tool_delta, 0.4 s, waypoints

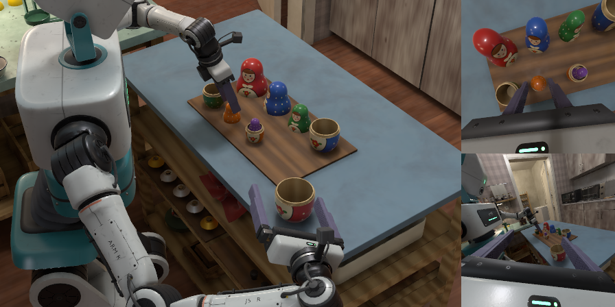R 80 933 950, -15 7 99, 91 39 11, 128. L -35 1148 1558, 27 95 13, 44 0 -90, 53. Camera 1214, -2 65 76, 100 3 0

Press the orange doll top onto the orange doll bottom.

R500500500 L495500516500500500474
